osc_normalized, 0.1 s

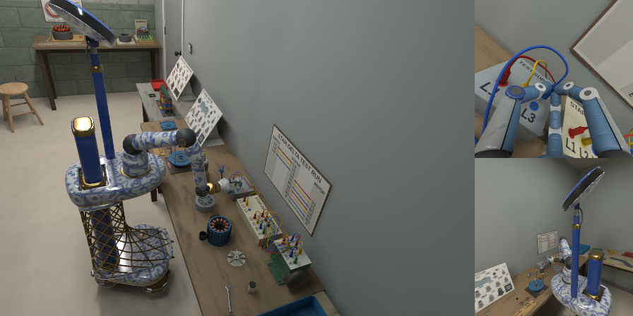R 603 -232 114, 97 15 -17, 17 -97 15, 4, tips 0 -13 145, 6 6 143, -5 7 143. Base. Camera -87 -1426 1302, 39 71 -59, 91 -40 11

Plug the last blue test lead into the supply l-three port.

[-0.014, 0.006, -0.024, 0.018, 0.008, 0.000, 1.00, 0.000, 0.000, 0.000, 0.000, 0.000, 0.000, 0.000, 0.000, 0.000, 0.000, 0.000, 0.000]
